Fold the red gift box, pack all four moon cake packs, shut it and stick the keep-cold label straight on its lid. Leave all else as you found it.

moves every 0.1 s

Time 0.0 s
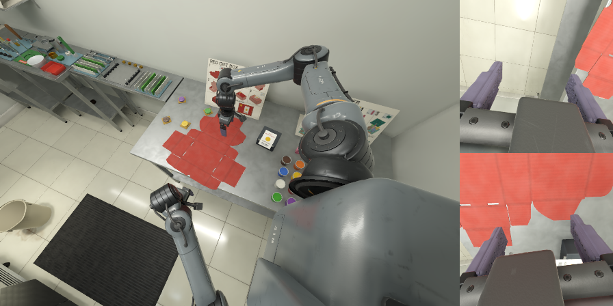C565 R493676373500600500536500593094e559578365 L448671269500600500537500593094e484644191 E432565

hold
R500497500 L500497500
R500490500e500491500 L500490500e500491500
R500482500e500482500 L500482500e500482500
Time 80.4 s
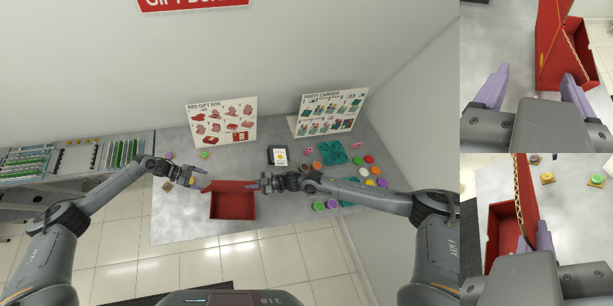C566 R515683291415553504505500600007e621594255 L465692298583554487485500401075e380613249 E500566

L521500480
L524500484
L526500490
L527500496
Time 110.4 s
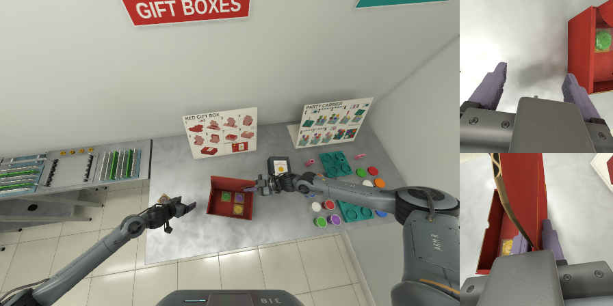C566 R514691291415553500500500600020e616598258 L440710275531587538592481466082e368617198 E500566

L445513504495511510500
L444513505494511512500
L444513504492511513500
L444513503491511514500
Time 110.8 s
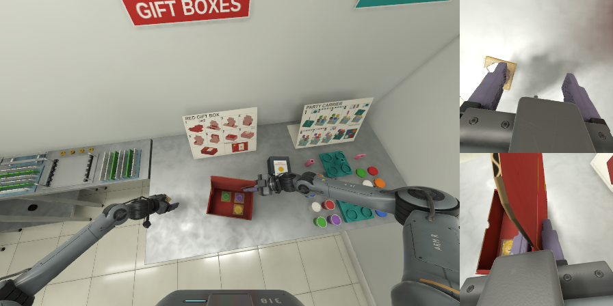C566 R514691291415553501500500600020e616598258 L412716277521595524587494451082e364611205 E500566

L448512503491510513500
L468507502494506508500
L490502501497502503500
hold
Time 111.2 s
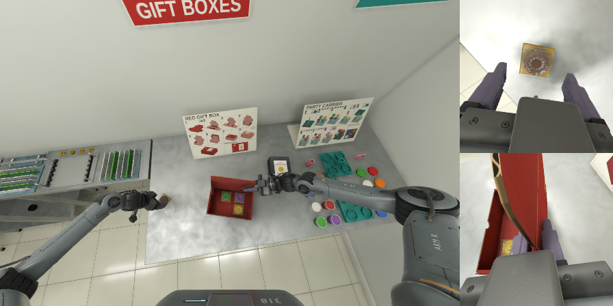C566 R514691291415553500500500600020e616598258 L398720278511598514582499442082e364611211 E500566

hold
L503519503
L505535505500500500471
L506530504
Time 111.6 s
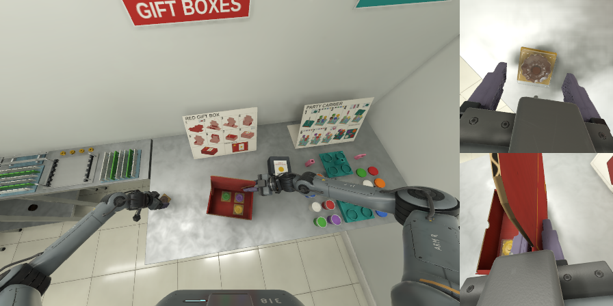C566 R514691291415553500500500600020e616598258 L399727279511599514582499442082e368616212 E500566

L503517502
L500508501
hold
hold
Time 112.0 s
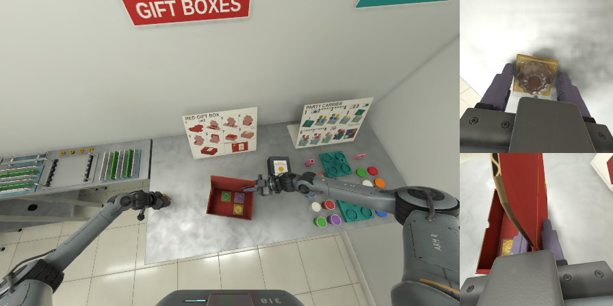C566 R514691291415553501500500600020e616598258 L399732280510599514582499442064e370619213 E500566

hold
hold
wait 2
L511477499505499494500
L524455499510498488500
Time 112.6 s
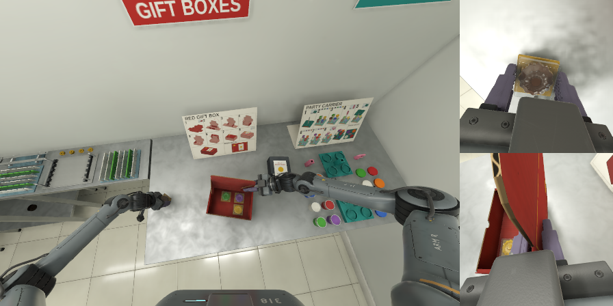C566 R514691291416554501500500600020e616598258 L403725280516597519582498443057e368617211 E500566

L532450497511495486500
L540456497510492485500e484474481
L549469496507489485500
L555481496505487487500
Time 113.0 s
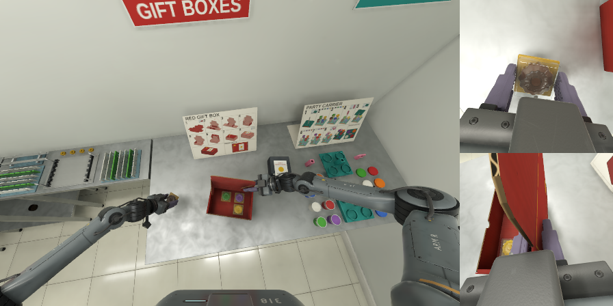C566 R514692291415553500500500600020e616598258 L422709278532589534588486454057e362608202 E500566

L560490495502487491500
L561493494499488495500
L560495494497488497500
L559495495496488497500
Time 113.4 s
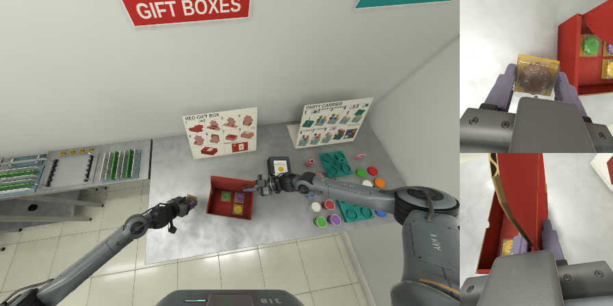C566 R514692291415553500500500600020e616598258 L448706276531587539594479472057e371620197 E500566

L560496493496489497500
L560497492496489498500
L560499491495492502500
L558502490493496507500e547531515
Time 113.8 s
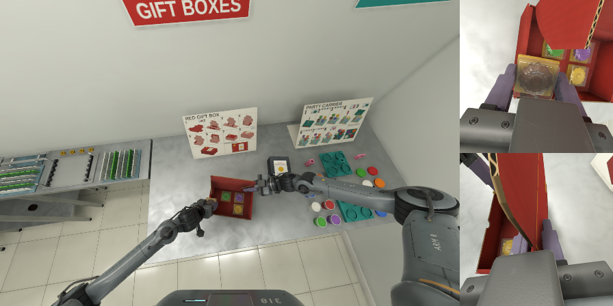C566 R514692291415553500500500600020e616598258 L474706272525590536597478487057e390635195 E500566

L552515491491499511500e546527527
L542529492490501513500
L523544495489502514500
L505552498490502513500
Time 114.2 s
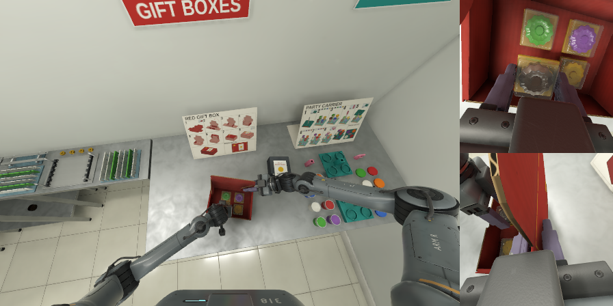C566 R514692291415553500500500600020e616598258 L489721269507598521599496488057e410645208 E500566

L498541499493501508500
L499524499497500503515
L499512500500500500500
L500506500
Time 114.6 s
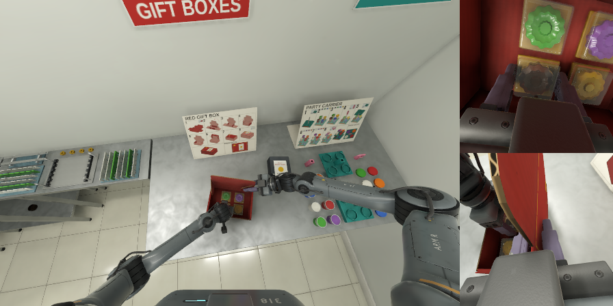C566 R514692291415553500500500600020e616598258 L489731269502598517599500488057e417647211 E500566

L499503500
hold
hold
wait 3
L500485500
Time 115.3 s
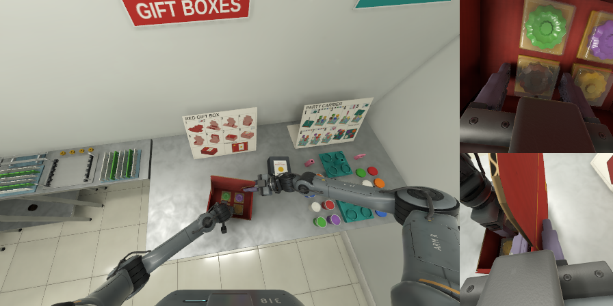C566 R514692291415553500500500600020e616598258 L489731269502598517599500488072e417647211 E500566

L500470500
L500461500503500500500
L502457500506502498478
L515458500506512490500
